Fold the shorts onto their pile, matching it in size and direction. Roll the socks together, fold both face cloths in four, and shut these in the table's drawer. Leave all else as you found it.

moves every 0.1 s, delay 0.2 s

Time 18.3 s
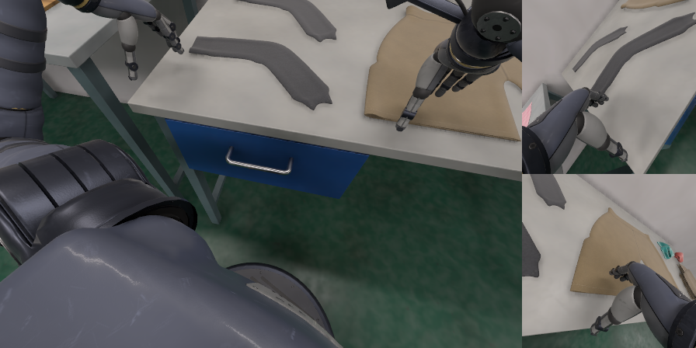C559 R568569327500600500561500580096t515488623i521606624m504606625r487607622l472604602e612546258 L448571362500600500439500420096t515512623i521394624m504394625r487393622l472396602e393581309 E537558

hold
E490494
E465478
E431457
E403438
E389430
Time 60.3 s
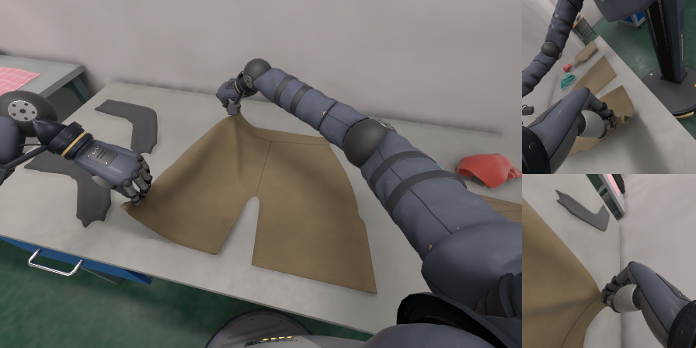C552 R479618409507594532412490547000t514540625i520553626m504549627r488547622l472549610e553577327 L434606316504600499403504523000t514456623i522449626m505455624r488453622l472451609e375579259 E488552

R510488498501500502500 L515481497
R512485497501500503500 L520477495
R513486497t504526489i500483493 L523476495
R514486497500500502500t503524490i500484494 L523477494e505491514
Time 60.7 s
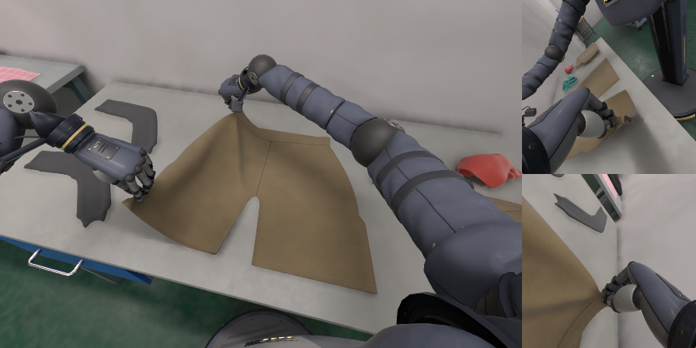C552 R481614408504594533413487547000t514540625i520553626m504549627r488547622l472549610e557577327 L439600315504600499403504523000t514456623i522449626m505455624r488453622l472451609e376578261 E488552

R514487497501500503500 L524478494
R515488496 L524479494
R516489496500499502500 L526480494
R516489496500499503500 L526482494
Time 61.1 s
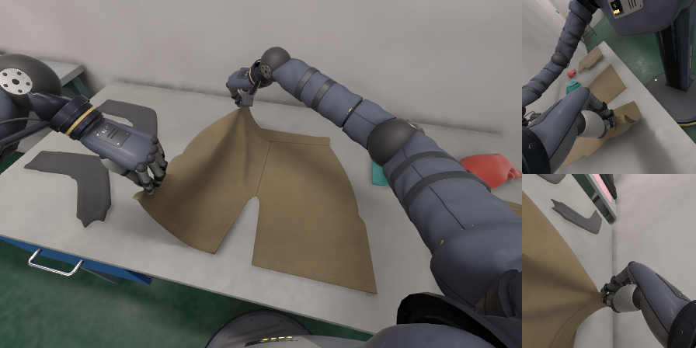C552 R487608407501594534413484547000t515539625i523552626m504549627r488547622l472549610e565576327 L449590313504600499403504523000t514456623i522449626m505455624r488453622l472451609e378575267 E488552

R517491496500500502500 L527483494500500501500
R518491496500500502500 L528484494
R518492496500500502500 L529485493
R518493496500500502500 L529487493
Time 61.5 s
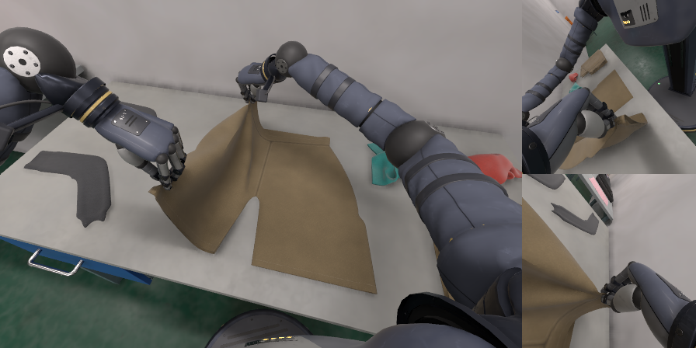C552 R493604405498594534413481546000t515539625i522552626m504549627r488547622l472549610e573576326 L459583311503600499403503523000t514456623i522449626m505455624r488453622l472451609e383572275 E488552

R518494496501500502500e520498494 L529488493
R519495496501500502500 L530489493
R519495496500500502500 L531490492
R519496495500500502500 L531492492
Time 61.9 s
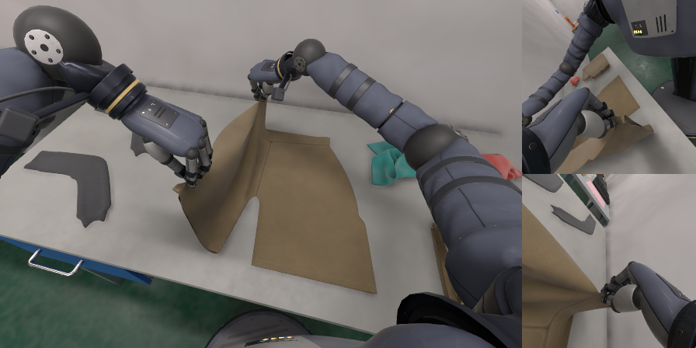C552 R502600403495593536414478546000t515539625i522552626m504549627r488547622l472549610e582576323 L474576307503600500403503523000t514456623i522449626m505455624r488453622l472451609e390569283 E488552

R520497495500500502500 L531494493
R520498495500500502500 L531497493e521492516
R519500496500500502500 L531500492500500500500e519493514
R519501496501500502500 L531502492
